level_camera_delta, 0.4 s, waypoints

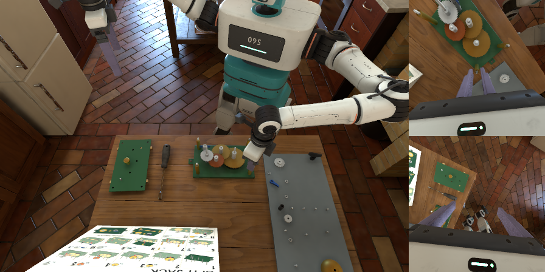R -303 450 619, 0 100 0, -25 0 97, 128. L 151 719 359, 0 100 0, 58 0 81, 22. Base. Camera 812, -3 83 56, 100 3 0

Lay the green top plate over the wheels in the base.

R495536471500529499435 L517450458500505500497 B500500500
